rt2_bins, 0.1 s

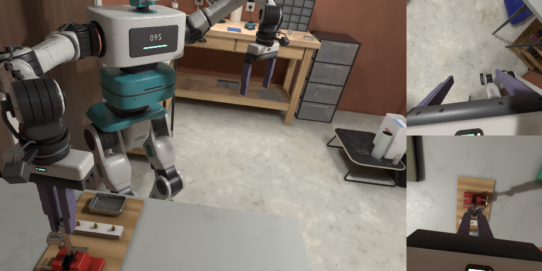R 564 -506 171, 0 0 -100, -78 -63 0, 17. L 410 272 227, 0 0 -100, 0 -100 0, 128. Camera 990 -607 629, -58 62 -52, 68 72 10

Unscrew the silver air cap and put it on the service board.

0 128 128 128 128 128 161 192 128 128 128 128 128 128 0
